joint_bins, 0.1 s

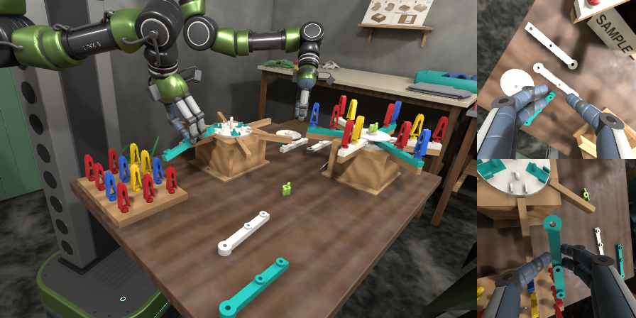R joints -16 -11 115 24 -113 37, 403 -81 117, 39 13 -91, 88 -32 34, 11, tips 0 -15 145, 12 14 146, -12 14 146. L joints 21 14 83 41 -98 91, 541 320 94, 0 0 -100, 29 -96 0, 27, tips 0 23 146, 12 -22 147, -12 -22 147. Torso joints 684. Base. Camera 770 -590 354, -40 82 -42, 89 46 5

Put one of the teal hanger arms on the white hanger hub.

125 130 128 136 129 146 0 128 128 128 128 128 128 128 128 128 128 128 128 128 128 128 56 128 128 128 128 128 128 128 128 128 128 128 128 128
